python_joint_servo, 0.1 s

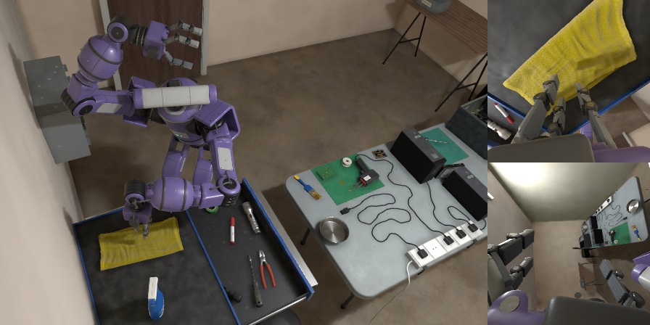R joints 149 45 -22 88 -55 67 -63, 242 142 805, -23 95 -22, -18 -26 -95, 128. L joints 112 56 -61 95 94 -102 76, 600 63 193, 1 0 -100, 19 -98 0, 30. Torso joints 405. Camera 1260 531 1555, -64 -11 -76, -29 95 11
right.servo_j([2.595, 0.791, -0.391, 1.543, -0.962, 1.176, -1.100])
right.gripper.move(0.128)
left.servo_j([1.947, 0.969, -1.063, 1.661, 1.633, -1.777, 1.331])
left.gripper.move(0.030)
torso.move(0.405)

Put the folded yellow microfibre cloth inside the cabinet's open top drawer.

right.servo_j([2.596, 0.791, -0.391, 1.542, -0.961, 1.178, -1.101])
left.servo_j([1.914, 1.060, -1.040, 1.739, 1.660, -1.783, 1.466])
left.gripper.move(0.035)
